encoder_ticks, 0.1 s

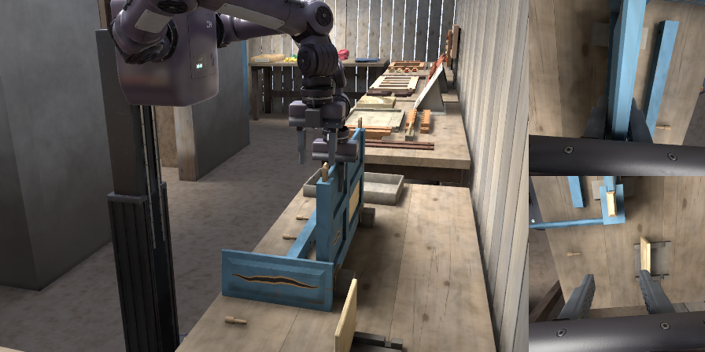R joints 119 43 -125 101 -72 18 54, 498 -241 395, 0 0 -100, 100 0 0, 52. L joints 98 -3 -124 74 -59 16 79, 499 -32 265, 0 0 -100, -100 0 0, 19. Torso joints 873. Base. Camera 725 -1276 692, -30 90 -30, 95 31 -3
3403,2540,626,3195,1228,2248,2662,52,3161,2017,641,2893,1381,2232,2949,19,873,0,0,2048

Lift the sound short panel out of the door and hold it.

3402,2540,626,3195,1228,2248,2662,52,3162,2018,642,2896,1381,2229,2951,0,873,0,0,2048
